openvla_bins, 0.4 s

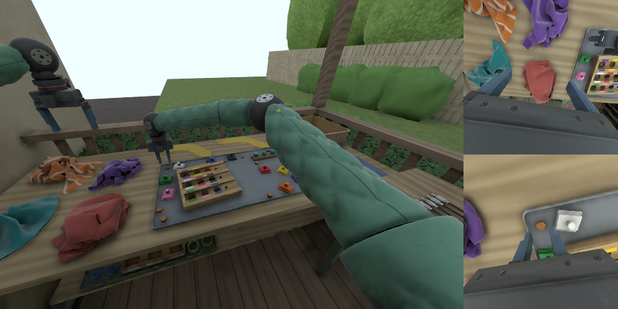R -348 33 804, -1 85 53, 95 -16 27, 34. L -550 -97 543, 0 85 53, 99 -8 14, 110. Camera 1315, 0 -85 -53

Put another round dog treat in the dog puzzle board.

128 144 138 128 128 128 79 128 128 128 128 128 128 255
